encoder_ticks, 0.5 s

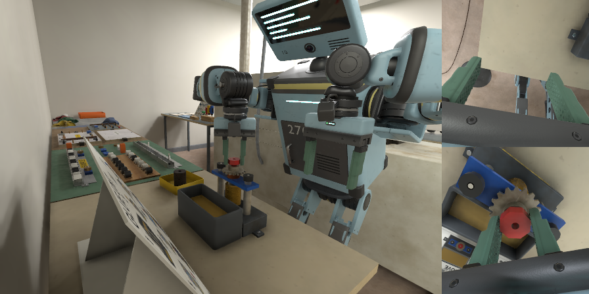R joints 119 13 -90 91 97 -91 -150, 473 -2 178, 0 1 -100, -74 68 1, 35. L joints 129 55 -97 115 -78 92 -120, 438 255 208, 1 -1 -100, 0 -100 1, 80. Torso joints 448. Base. Camera 874 472 369, -58 -78 -24, -80 59 2
3401,2195,1022,3078,3155,1013,345,35,3516,2677,950,3360,1161,3092,682,80,448,0,0,2048

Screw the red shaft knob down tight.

3431,2190,980,3073,3186,1042,1046,23,3514,2677,949,3360,1160,3090,681,80,448,0,0,2048
